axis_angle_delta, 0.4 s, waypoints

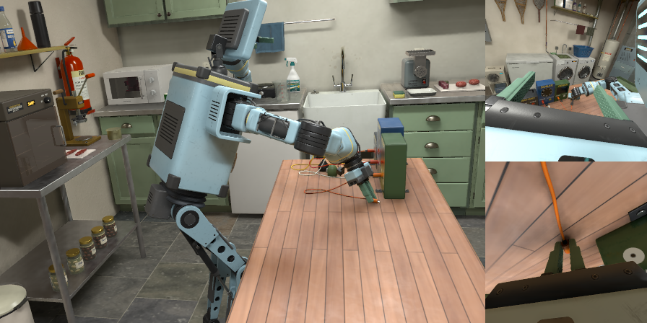R 433 -512 21, 19 -47 -86, 93 38 0, 14. L 330 46 565, 41 -91 -7, -91 -41 -9, 110. Base. Camera -562 -1629 682, 39 86 -32, 90 -43 -8

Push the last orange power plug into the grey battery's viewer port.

right position: 0.9 2.8 7.6; rotation: 0.05 0.00 1.00 3.3; gripper: 0.0
left position: 0.0 0.0 0.0
base: 0.0 0.0 0.0
